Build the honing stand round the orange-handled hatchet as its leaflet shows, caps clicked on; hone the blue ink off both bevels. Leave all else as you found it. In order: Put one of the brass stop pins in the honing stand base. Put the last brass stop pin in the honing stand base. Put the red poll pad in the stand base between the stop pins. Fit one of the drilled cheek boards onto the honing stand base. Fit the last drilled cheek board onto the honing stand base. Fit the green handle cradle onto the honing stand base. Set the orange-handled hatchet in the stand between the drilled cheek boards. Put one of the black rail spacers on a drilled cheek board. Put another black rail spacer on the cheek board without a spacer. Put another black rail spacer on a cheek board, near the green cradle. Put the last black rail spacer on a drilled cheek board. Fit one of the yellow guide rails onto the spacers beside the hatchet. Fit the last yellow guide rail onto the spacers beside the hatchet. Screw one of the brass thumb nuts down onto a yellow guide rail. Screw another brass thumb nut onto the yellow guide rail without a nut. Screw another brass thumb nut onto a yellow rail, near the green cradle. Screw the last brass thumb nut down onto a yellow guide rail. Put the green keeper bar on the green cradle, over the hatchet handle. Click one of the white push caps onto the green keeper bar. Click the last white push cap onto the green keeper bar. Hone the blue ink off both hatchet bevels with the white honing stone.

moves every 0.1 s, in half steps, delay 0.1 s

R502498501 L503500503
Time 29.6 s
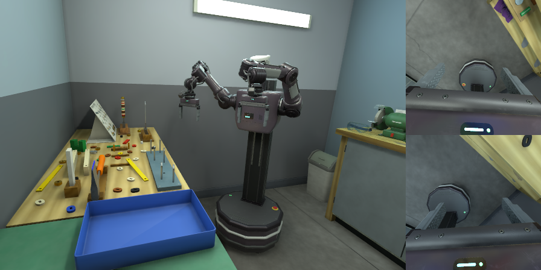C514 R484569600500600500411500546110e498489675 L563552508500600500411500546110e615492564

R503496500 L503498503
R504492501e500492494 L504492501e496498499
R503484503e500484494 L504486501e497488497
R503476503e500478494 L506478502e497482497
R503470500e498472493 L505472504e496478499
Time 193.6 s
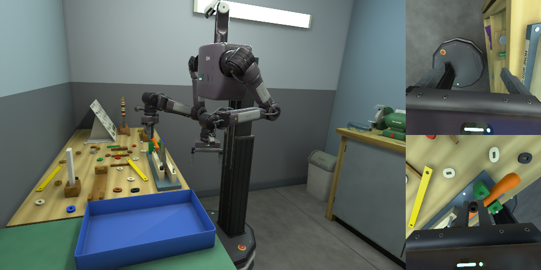C514 R438588549500600500525500597016e499560610 L512602491500600500400500492110e590539537

R565500419500466500500
R560500425500466500500
R556498431498470498500
R547498445498476498500
R534498458498482500500
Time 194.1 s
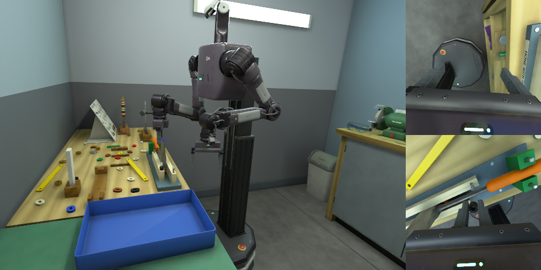C514 R454588529500600500496500600016e497559604 L512602491500600500400500492110e590539537

R519500479500490500500
hold
hold
hold
hold
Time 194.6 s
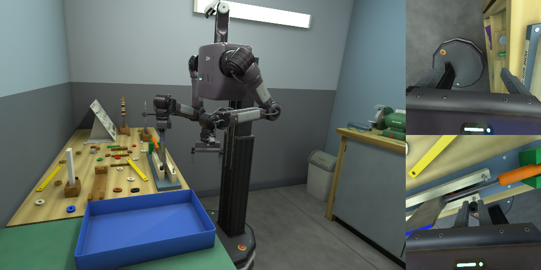C514 R456588527500600501491499600016e497559602 L512602491500600500400500492110e590539537

hold
R500500504
hold
R500500504
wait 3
R502502502
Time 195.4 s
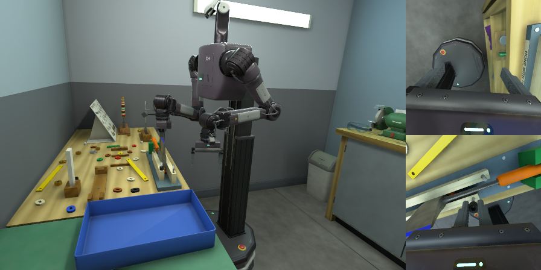C514 R456588527500600501491499600016e497559602 L512602491500600500400500492110e590539537

R504506502
R508508500
R508508500498500500500
R508508502
R508508502
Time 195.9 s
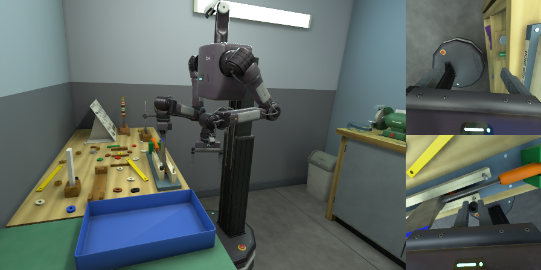C514 R457590527500600500492500600016e497559604 L512602491500600500400500492110e590539537

R506508502
R502510502500500502500
R502510502498500504500
R502508502498500506500
R504508502498500506500
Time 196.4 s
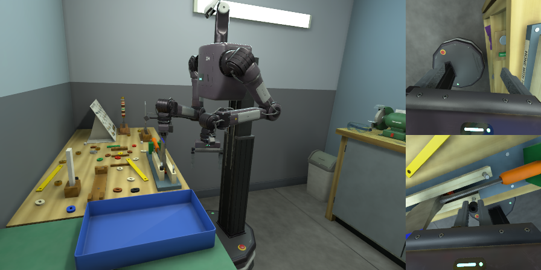C514 R458593527497600499492501600016e496560607 L512602491500600500400500492110e590539537

R504510502498500506500
R504510502
R504510502
R504510502
R504512502500500496500
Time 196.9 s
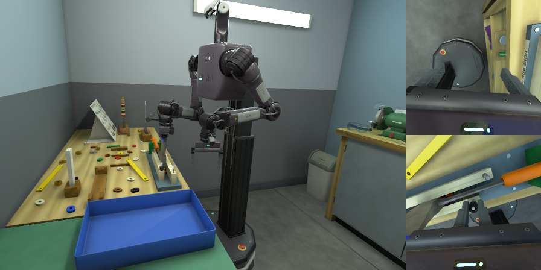C514 R458596527494600498492502600016e495560609 L512602491500600500400500492110e590539537

R502510502502500492500
R500510500505500490500
R500510500
R500508502
R500510502
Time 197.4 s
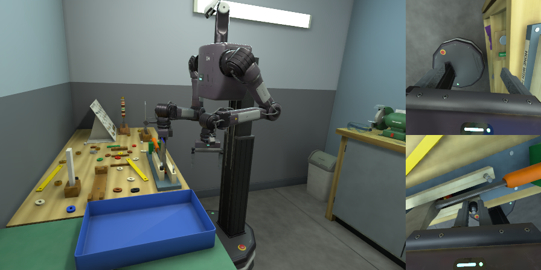C514 R458599527500600500492500600016e497560606 L512602491500600500400500492110e590539537

R502512502
R502510502
R502506502
hold
hold
R500500502
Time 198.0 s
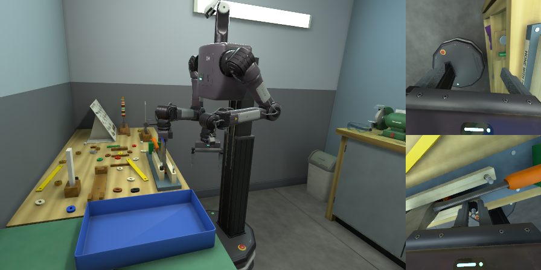C514 R458601527500600500492500600016e496560607 L512602491500600500400500492110e590539537

hold
hold
hold
R502500502500500500510
R502500502500500500509
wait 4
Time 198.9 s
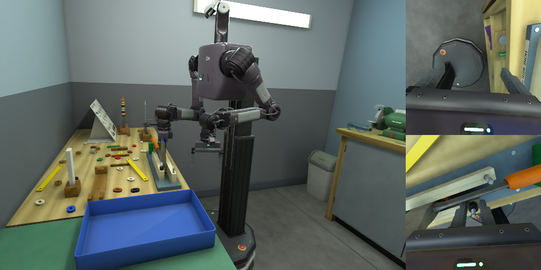C514 R458601527500600500492500600025e497560607 L512602491500600500400500492110e590539537

R500488500
R500462500
R502442504500500500509
R507442514
R513452527
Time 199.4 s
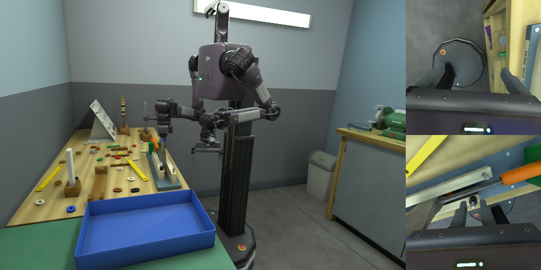C514 R458591528500600500492500600025e498559605 L512602491500600501400500492110e590539537

R520462543
R525478555
R525504557
R523526551
R520538541
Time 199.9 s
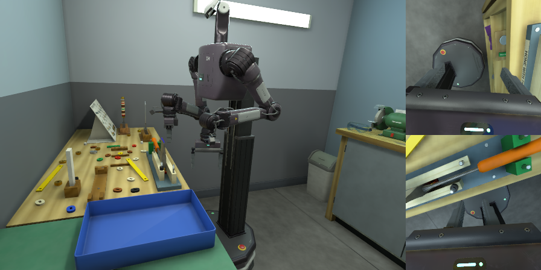C514 R464590542500600500492500600034e505559617 L512602491500600500400500492110e590539537

R513534527
R507518512
R502504504
hold
hold
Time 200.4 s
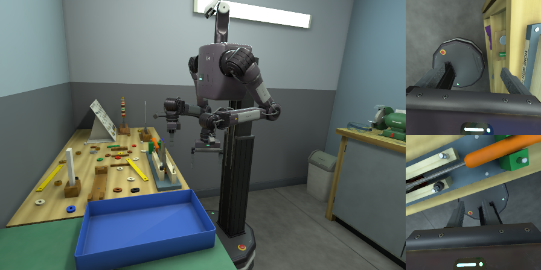C514 R465593544500600500492500600034e506558622 L512602491500600500400500492110e590539537

B499499500
B498494498
B495485494
B491476490
R500500510498500500500 B488467488
B485460485
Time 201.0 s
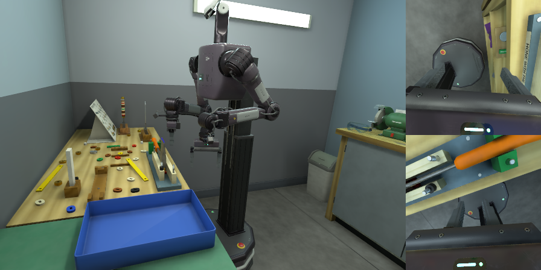C514 R464593553500600501494499600034e507558634 L510603499500600501400500494110e588539545

B482453483
B480448481
B479444479
B478441477
B476438476
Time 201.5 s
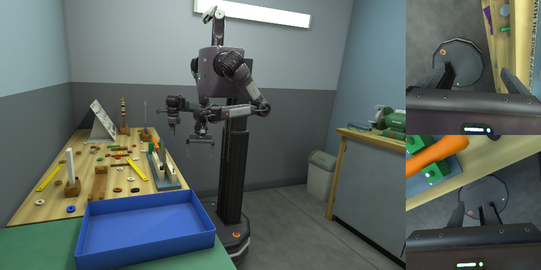C514 R461593589500600500501500600034e510558667 L503602532500600500400500501110e584539573

B475436476
B476437476
B477438476
B478441477
B479445479
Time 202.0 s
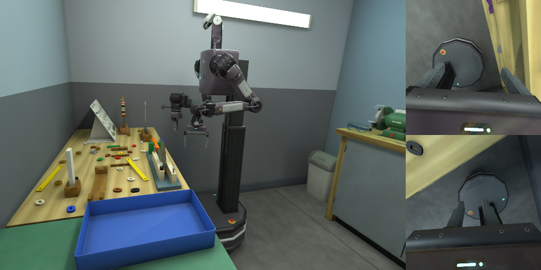C514 R461593634500600500510500599034e516558705 L497602573500600500401500510110e581539606

B481450481
B483456484
B486462486
B488469488
B492477491
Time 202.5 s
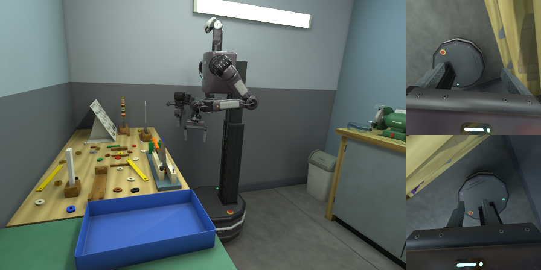C514 R463593665500600500517500599034e523558731 L495602602500600500401500517110e581539628

B495486495
hold
hold
hold
hold
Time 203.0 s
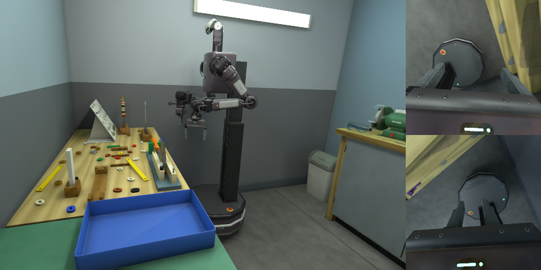C514 R464593671500600500518500598034e524558735 L495602607500600500402500518110e581539631

hold
hold
R475506509500494500500
R448512515500488500500
R427516522500486500500
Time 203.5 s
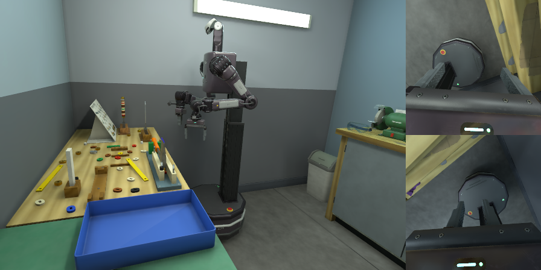C514 R460594672500600500515500599034e522559732 L495602608500600500402500518110e581539631

R414518527500482500500
R410520527500480500500
R410520527500482502500
R408516528498482502500
R408512528498480502500
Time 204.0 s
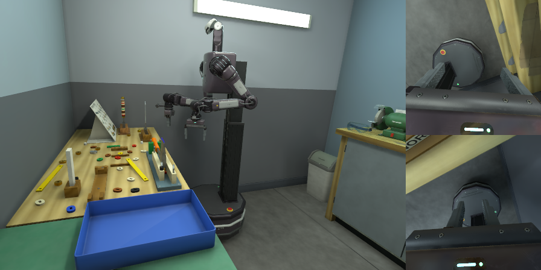C514 R436600679501600500498500600034e510560723 L495602607500600500402500518110e582539631

R408508528500480502500
R408506530500482502500
R408502530500482502500
R410500527500482502500
R412498529500482500500
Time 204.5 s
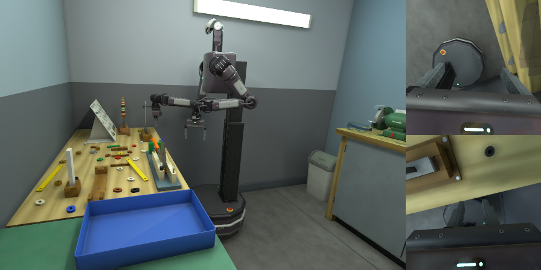C514 R410602687500600500479500598034e491556718 L495602607500600500402500518110e582539631

R416498528500482500500
R432496525500486502500
R455496520500492502500
R480496512
R497498505
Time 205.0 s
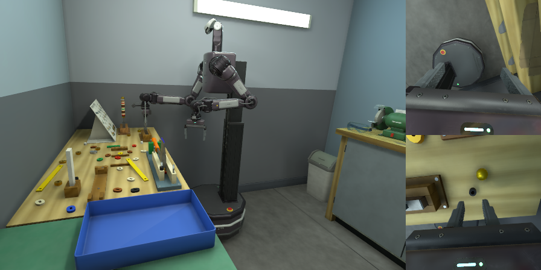C514 R391602693500600500467500595034e477551719 L495602608500600500402500518110e582539631

hold
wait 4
R502498500
hold
hold
R501520496
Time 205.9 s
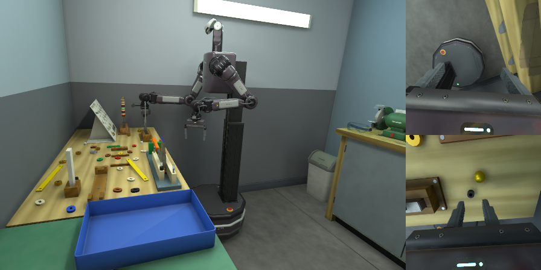C514 R391602693500600500468500595034e477551719 L495602608500600500402500518110e582539631

R500538492500498500500
R498540492
R499532494
R502528498
R502524500
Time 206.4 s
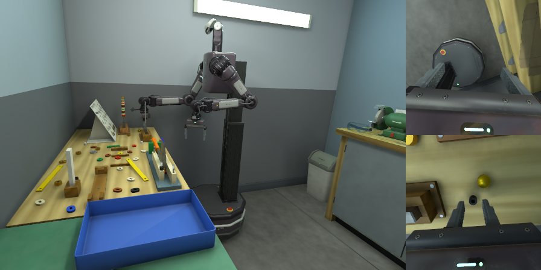C514 R391611691500600500467500594034e475550720 L495602607500600500402500518110e582539631

R502522500
R502520500
R502514502
hold
hold
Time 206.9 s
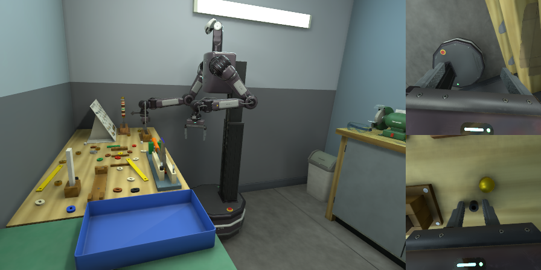C514 R391616691500600500467500594034e474550721 L495602608500600500402500518110e582539631

R502498502500500500466
hold
R502498500
hold
hold
hold
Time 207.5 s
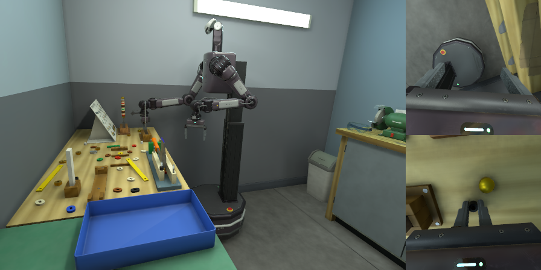C514 R391616691500600500467500594016e474550721 L495602608500600500402500518110e582539631

hold
hold
R502470502
R500442502498502502500
R494440499498512500500
R487450499500522500500
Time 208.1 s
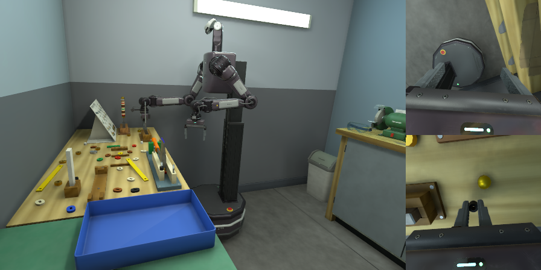C514 R390607691500600499470501596016e476551719 L495602608500600500402500518110e582539631

R479454496502530500500
R475458497500534500500
R473458498500536500500
R475458499500536500500
R477458497500536500500
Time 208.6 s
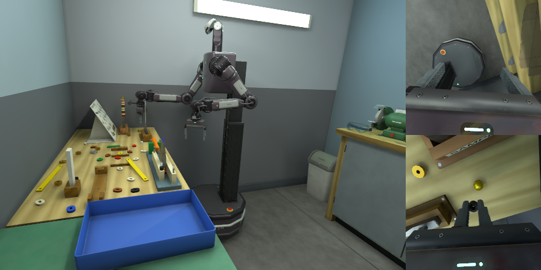C514 R383596690500600500502500600016e470547717 L495602607500600500402500518110e582539631

R477458497500536500500
R475458497500536500500
R475458497500534500500
R475458497500534500500
R475458497500536502500
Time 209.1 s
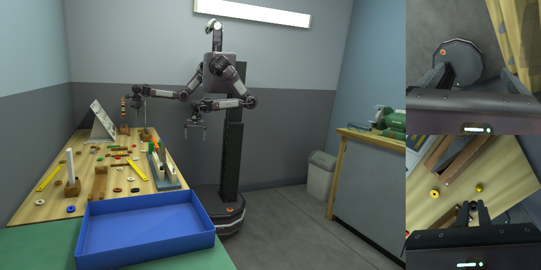C514 R376584689500600500536500593016e462540715 L495602607500600500402500518110e582539631

R477458497500536502500
R477458499500534500500
R482466500500526500500
R487476499500518500500
R496488499500510500500
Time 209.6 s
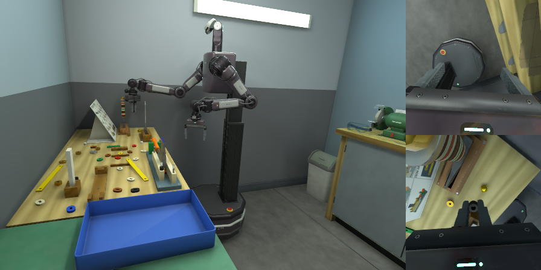C514 R370575689500600500560500580016e456534713 L495602607500600500402500518110e582539631

R500494500
hold
hold
B500501502
B500501509
B501502518
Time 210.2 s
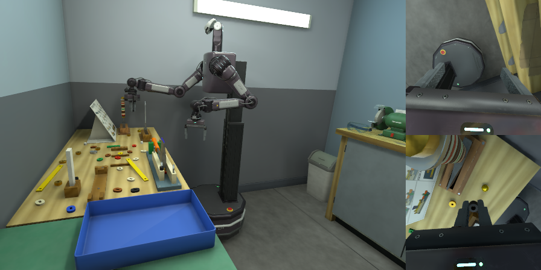C514 R369575685500600500560500580016e455534712 L496602607500600500401500516110e582539631

B501502528
B501503537
B501504546
B501504553
B501505559
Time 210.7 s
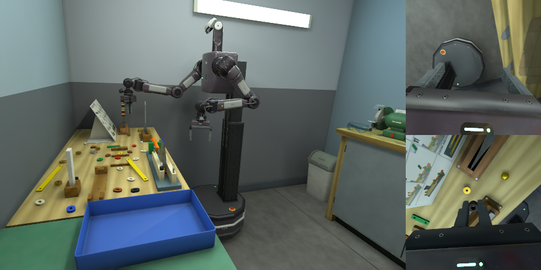C514 R370575659500600500547500588016e451534697 L506602599500600500400500502110e589539637

B502505565
B502506571
B502506575
B502506577
B502506579
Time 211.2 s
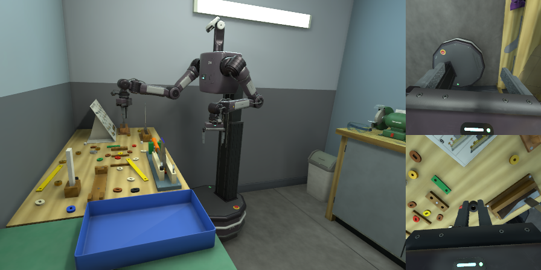C514 R383575605500600500518500598016e448534669 L531602590500600501404500472110e597539649

B502506579
B502507578
B501507577
B501506574
B502505569
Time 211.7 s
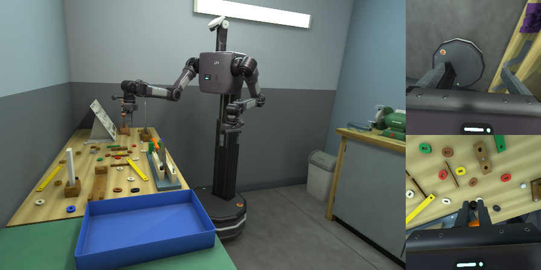C514 R408575563500600500492500600016e455534640 L555602588500600501415500447110e603539664

B502505564
B501505558
B501504551
B501503543
B501503534
